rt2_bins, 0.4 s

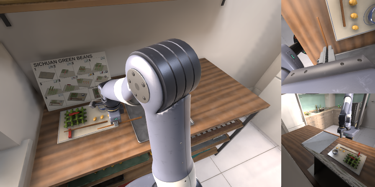R 421 133 98, 0 2 -100, 100 1 0, 5. Base. Camera 19 129 674, 68 -22 -70, -30 -95 0

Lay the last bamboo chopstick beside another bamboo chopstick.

0 151 203 126 131 129 128 244 128 128 128
